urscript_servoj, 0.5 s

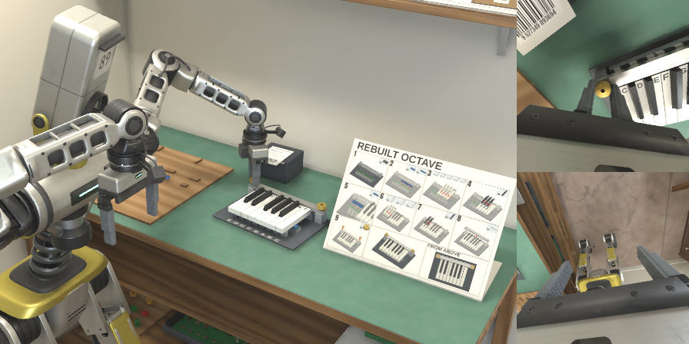R joints 140 35 -99 106 -46 99 -109, 322 -113 341, 0 0 -100, 0 -100 0, 110. L joints 50 125 -81 99 110 -62 19, 153 617 65, 0 -1 -100, 74 -67 0, 25. Torso joints 406. Base. Camera 1093 -970 1033, -45 77 -46, 86 51 2
servoj([2.4365, 0.6079, -1.7217, 1.8465, -0.7951, 1.7193, -1.8976]) # right
rq_move(0) # right
servoj([0.8695, 2.1758, -1.4212, 1.7335, 1.9162, -1.0906, 0.3391]) # left
rq_move(198) # left
set_torso([0.406])
set_base([0.000, 0.000, 0.0000])

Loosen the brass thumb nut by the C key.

servoj([2.4353, 0.6080, -1.7224, 1.8471, -0.7960, 1.7181, -1.8977]) # right
servoj([0.7275, 2.1911, -1.3793, 1.7375, 2.0000, -1.0059, 1.4448]) # left
rq_move(255) # left
set_base([0.000, 0.000, -0.0001])
